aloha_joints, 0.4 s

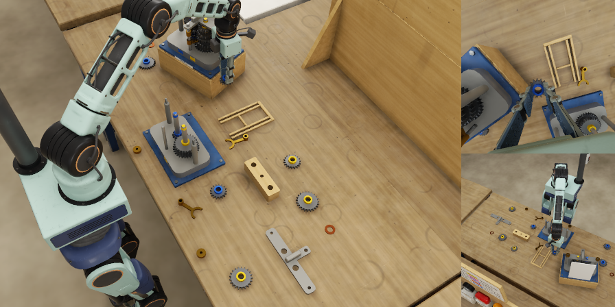R joints -24 53 -1 71 1 57 26, 597 248 153, 0 0 -100, -5 -100 0, 26. Torso joints 451. Base. Camera 22 -751 1301, 30 50 -81, 86 -51 0
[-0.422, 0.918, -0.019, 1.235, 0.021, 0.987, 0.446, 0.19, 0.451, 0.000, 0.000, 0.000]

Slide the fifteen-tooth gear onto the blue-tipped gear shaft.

[-0.450, 0.650, -0.030, 1.666, 0.033, 0.837, 0.508, 0.01, 0.451, 0.000, 0.000, 0.000]
